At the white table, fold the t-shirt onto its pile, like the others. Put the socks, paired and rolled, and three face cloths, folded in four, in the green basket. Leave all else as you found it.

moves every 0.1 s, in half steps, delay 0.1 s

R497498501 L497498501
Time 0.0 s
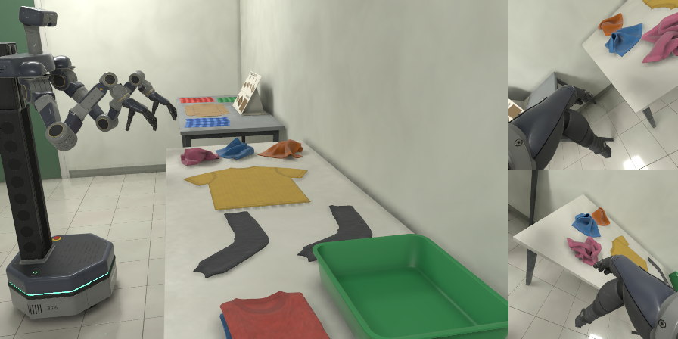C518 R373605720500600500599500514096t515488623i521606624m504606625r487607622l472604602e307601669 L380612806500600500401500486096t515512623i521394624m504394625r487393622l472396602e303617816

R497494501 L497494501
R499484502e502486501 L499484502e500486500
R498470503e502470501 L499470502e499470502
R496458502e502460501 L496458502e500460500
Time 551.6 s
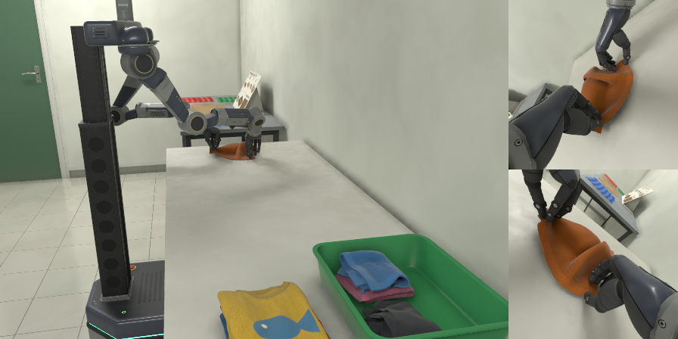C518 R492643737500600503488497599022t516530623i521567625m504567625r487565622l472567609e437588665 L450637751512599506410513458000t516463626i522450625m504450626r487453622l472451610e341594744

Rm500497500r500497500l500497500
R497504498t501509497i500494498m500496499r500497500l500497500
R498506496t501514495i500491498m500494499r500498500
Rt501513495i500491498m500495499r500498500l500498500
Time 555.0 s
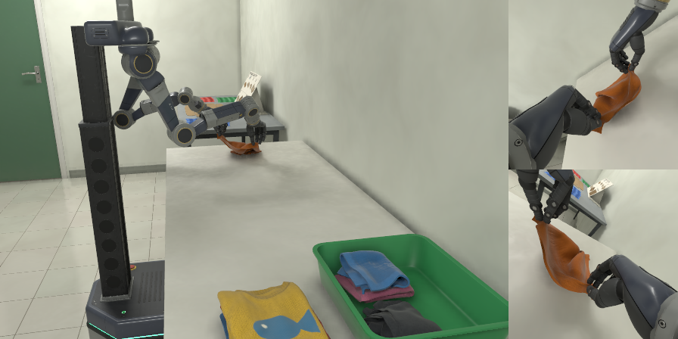C518 R497623724505599516520484597001t516543622i522559625m504558625r487554622l472555609e428596656 L460617749522597502408522468000t516463626i522450625m504450626r487453622l472451610e349598744

R502448463508524498500 L520450491498508492500
R501446461508526498500m500493497 L519450488498508492500
R497448460510526499500 L517452487498508492500
R495450459510526499500 L517452487498508492500
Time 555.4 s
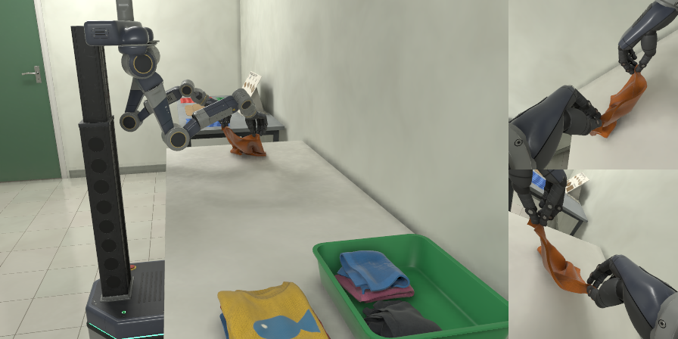C518 R498611716510597521539476589001t516543622i522559625m504558625r487554622l472555609e422599652 L465606747528596499407527473000t516463626i522450626m504450626r487453622l472451610e356601744

R494450458511526498500 L516454486498510492500
R490450456511526498500t502517492 L514456483498510492500
R489452455510528499500 L512456481500508493500
R486454455510528499500 L510458480500508493500
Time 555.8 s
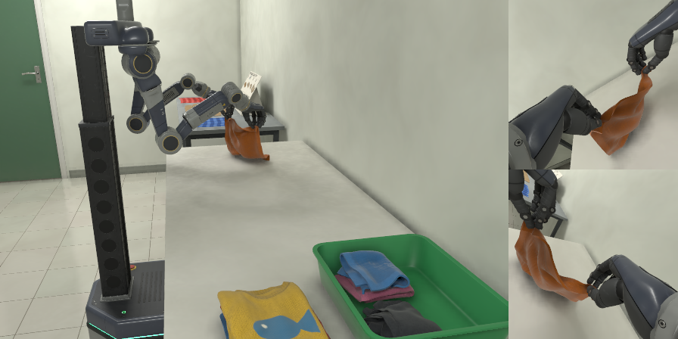C518 R497600707517595527556468577001t515543622i522559625m504558625r487554622l472555609e416602649 L469596743533594496408532479000t516463626i522450626m504450626r487453622l472451610e364603743

R484458459510526499500 L510460480498508492500
R482460458510524499500 L508464479498508492500
R480460457508524498500 L507466478498508492500
R479462458508524498500 L505466477498508492500
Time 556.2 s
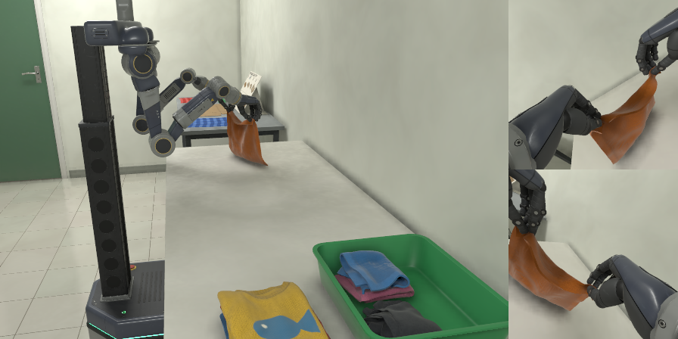C518 R494591697523592530569463561001t515543622i522559625m504558625r487554622l472555609e410603646 L471587739539592493408537485000t516463626i522450626m504450626r487453622l472451610e371604742

R476464459510524499500 L505468477499508494500
R475466461508524498500t503517493 L504472479499508494500
R478470464508522498500 L502474478498508492500
R477472466508520498500 L501476479500508493500
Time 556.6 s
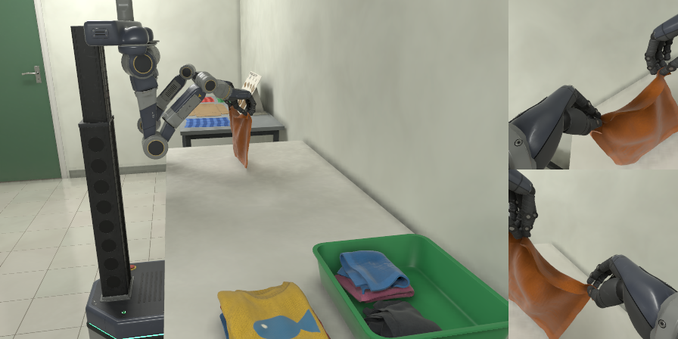C518 R489583688530590532579458545000t515543622i522559625m504558625r487554622l472555609e405604643 L473581734543590489410542490000t516463626i522450626m504450626r487453622l472451610e377605742

R478472467508520498500r500499500 L501476479499506494500
R479474470506518499500t503517492i498485495l500499500 L500478481499506494500
R479478473506516499500m500492497 L501480484499506494500
R481480478506514499500 L501482484498504496500
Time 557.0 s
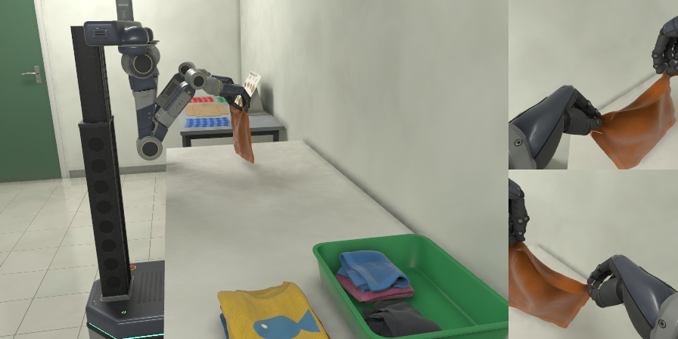C518 R485577681536588532584455530000t514543622i521559626m504558625r487553622l472555609e400605641 L474576730546588486411546494000t516463626i522450626m504450626r487453622l472451610e380605741

R483484482504512500500t504518492r500499500 L500484486499504497500
R489490488503506499500
Rt504519492i500485494m501492497
Rr500499499l500499500
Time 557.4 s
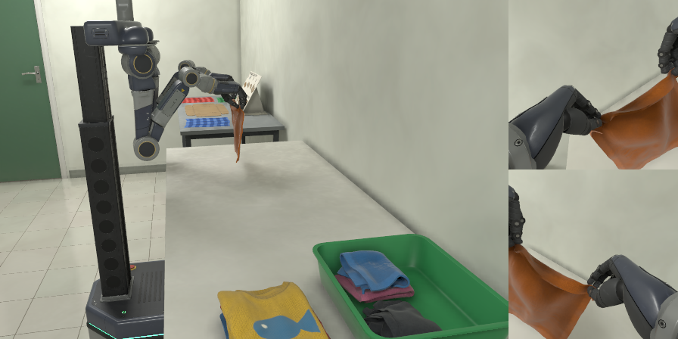C518 R482574678539586532585453523000t514543622i520559626m504557625r487553622l472554609e397605639 L474573727547587485412547496000t516463626i522450626m504450626r487453622l472451610e383605741

hold
Rr500499500
hold
R497500501m500491496
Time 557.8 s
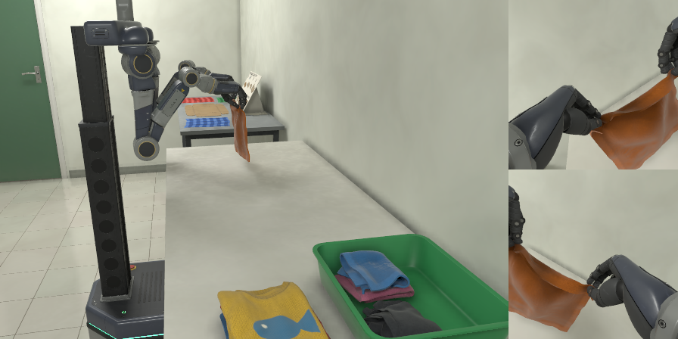C518 R482574678539587532585453523000t514543622i521559626m504558626r487552622l472553609e397605639 L474573727547587485412547496000t516463626i522450626m504450626r487453622l472451610e383605741

R496500502
hold
R497498501
hold
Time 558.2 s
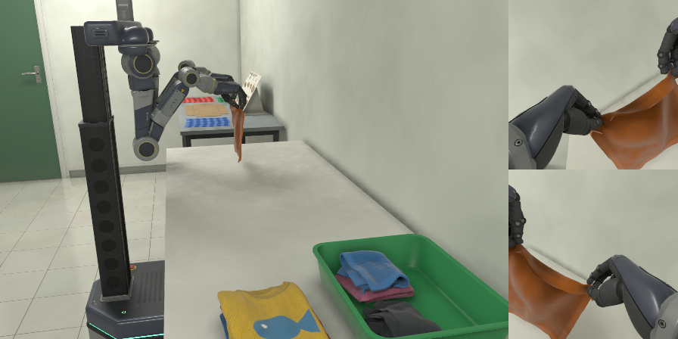C518 R482574678539587532585453523000t514543622i521559626m504557626r487552622l472553609e397605639 L474573727547587485412547496000t516463626i522450626m504450626r487453622l472451610e383605741

hold
hold
hold
B500497500
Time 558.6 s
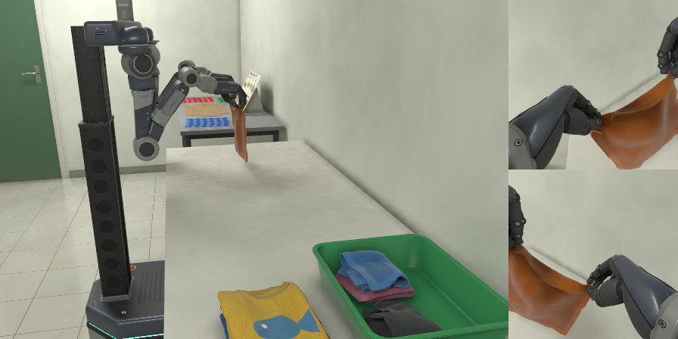C518 R482574678539587532585453523000t514543622i521559626m504557626r487552622l472553609e397605639 L474573727547587485412547496000t516463626i522450626m504450626r487453622l472451610e383605741

B500490500
B499483500
B498476500
L499498490501500498500 B498470500
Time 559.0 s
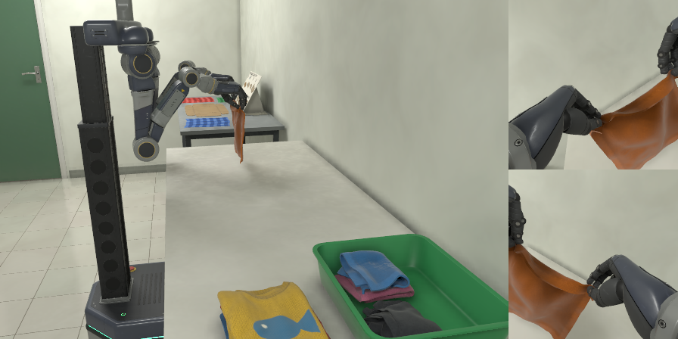C518 R483574675539587532585453523000t514543622i521559626m504557626r487552622l472553609e398605635 L475573724547587484412547496000t516463626i522450626m504450626r487453622l472451610e383605737

L497498493 B499464500
B498459500
B498453500
B497448500
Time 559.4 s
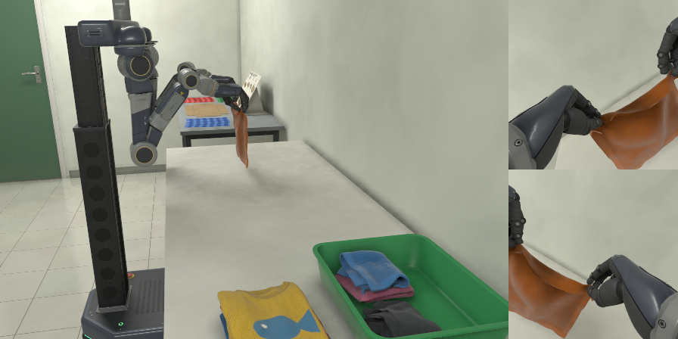C518 R485574657539587532585453523000t514543622i521559626m504557626r487552622l472553609e400605620 L477573706548587485412548496000t516463626i522450626m504450626r487453622l472451610e385605722

B497444500
B497441500
B497438500
B497435500
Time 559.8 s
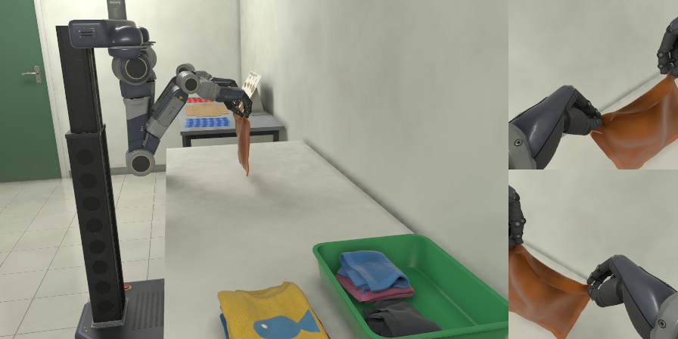C518 R488574631539587532585453523000t514543622i521559626m504557626r487552622l472553609e403605595 L480573680548587485412548496000t516463626i522450626m504450626r487453622l472451610e388605697

B497433500
B497432500
B497431500
B497431500
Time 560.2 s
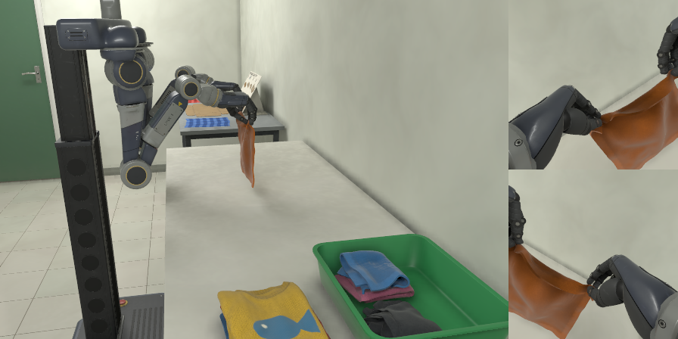C518 R492574601539587532585453523000t514543622i521559626m504557626r487552622l472553609e406605566 L484573650548587485412548496000t516463626i522450626m504450626r487453622l472451610e391605668

B496432500
B496434500
B497437500
B497440500
